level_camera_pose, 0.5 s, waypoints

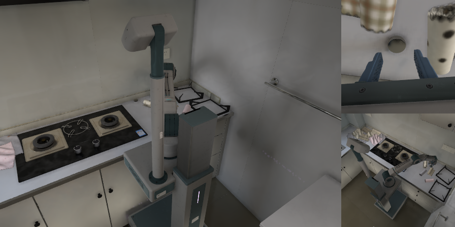R -83 962 1653, -21 96 16, -60 0 -80, 54. Base. Camera 996, 1 56 83, 100 -2 0
R479741663479596516440500420054 B500500500

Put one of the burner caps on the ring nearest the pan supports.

R479746664480597516440500420054
